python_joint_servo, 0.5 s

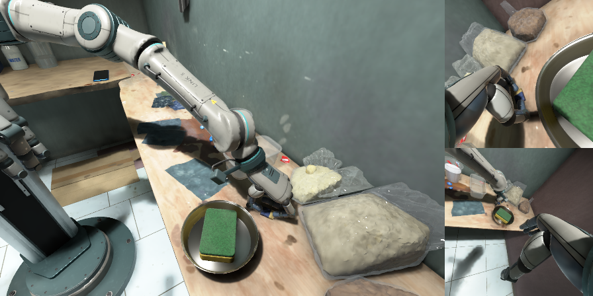R joints 166 3 32 114 -27 -24 36, 492 22 260, 0 0 -100, 91 42 0, 93, tips 15 -10 122, 21 103 119, 4 105 123, -13 105 119, -28 101 98. L joints 92 19 31 35 -41 -31 26, 762 307 0, -1 0 -100, -99 -16 1, 7, tips 17 -27 104, 18 -66 105, 6 -33 82, -9 -30 74, -17 -31 65. Torso joints 710. Camera 823 6 422, -42 66 -62, 84 54 2
right.servo_j([2.897, 0.057, 0.553, 1.995, -0.478, -0.422, 0.633])
right.gripper.move(0.093)
right.move_thumb(0.015, -0.010, 0.122)
right.move_index(0.021, 0.103, 0.119)
right.move_middle(0.004, 0.105, 0.123)
right.move_ring(-0.013, 0.105, 0.119)
right.move_little(-0.028, 0.101, 0.098)
left.servo_j([1.606, 0.340, 0.536, 0.615, -0.708, -0.536, 0.462])
left.gripper.move(0.007)
left.move_thumb(0.017, -0.027, 0.104)
left.move_index(0.018, -0.066, 0.105)
left.move_middle(0.006, -0.033, 0.082)
left.move_ring(-0.009, -0.030, 0.074)
left.move_little(-0.017, -0.031, 0.065)
torso.move(0.710)

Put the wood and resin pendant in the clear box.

left.servo_j([1.636, 0.346, 0.521, 0.648, -0.712, -0.537, 0.477])
left.gripper.move(0.000)
left.move_thumb(0.017, -0.030, 0.103)
left.move_index(0.019, -0.061, 0.104)
left.move_middle(0.007, -0.031, 0.075)
left.move_ring(-0.008, -0.029, 0.067)
left.move_little(-0.016, -0.030, 0.060)
